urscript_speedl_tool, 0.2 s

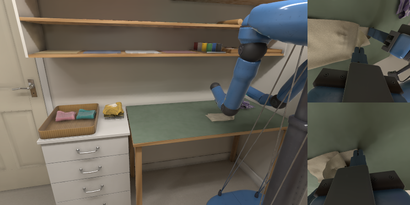R 686 595 1358, -10 99 -1, 99 10 4, 2. L 603 542 1303, 57 81 11, 80 -58 16, 2. Base. Camera 620, 1 36 93, 100 -2 0

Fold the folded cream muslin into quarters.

speedl(in_tool([-0.009, -0.018, -0.062, 0.26, 0.04, -0.20]), a=5) # right
rq_move(247) # right
speedl(in_tool([0.002, 0.001, -0.002, 0.00, 0.00, 0.00]), a=5) # left
rq_move(255) # left
set_base([0.000, 0.000, 0.00])
